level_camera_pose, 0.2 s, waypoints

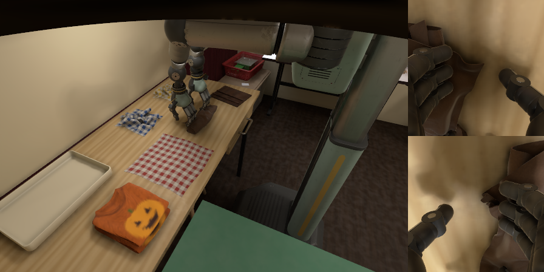R -28 631 1021, 2 100 0, 89 -2 -45, 50, tips 0 -35 145, 23 33 147, 0 33 147, -23 33 147. L -95 634 886, 6 100 -2, -89 6 46, 51, tips 0 35 145, 23 -34 147, 0 -34 147, -23 -34 147. Base. Camera 1446, 0 64 77, 100 -1 0
R493658505502600500589498455050t500500500i500500500m500500500r500500500 L476658472506600498411506546051t500500500i500500500m500500500r500500500 B500500500

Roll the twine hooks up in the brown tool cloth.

R493660505502600500589498455050i500499500m500499500 L476660472506600498411506546051i500501500m500501500r500501500
